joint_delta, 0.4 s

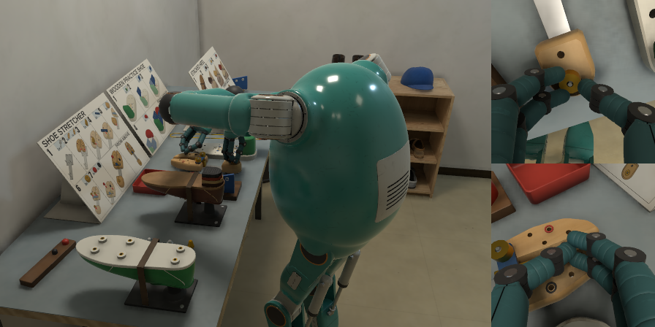R joints 64 13 -32 40 91 -69 12, 572 60 52, -2 80 -60, 100 3 0, 0, tips 0 -6 144, 12 3 146, -12 3 145. L joints 85 28 -82 96 -99 80 2, 387 -14 56, -1 1 -100, 10 -100 -1, 9, tips 0 13 144, 12 -16 146, -12 -10 145. Torso joints 487. Base. Camera -641 1038 834, 60 -64 -48, -73 -68 0

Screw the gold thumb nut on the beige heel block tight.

R501499500494499500498500t500502500i500498499m500500501 L501500499496502499471504t500503500i500498500m500498500 B500500500
